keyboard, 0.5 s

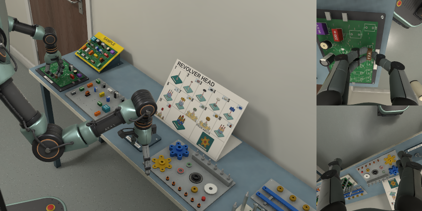R -1 1002 930, 0 100 0, -30 0 95, 126, tips 0 -75 146, 12 74 147, -12 74 147. L -476 1207 1672, 1 100 1, -73 2 -68, 8, tips 0 13 146, 12 -12 147, -12 -12 147. Base. Camera 1245, 4 64 77, 100 -6 0

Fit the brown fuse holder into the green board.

L> f3 x8
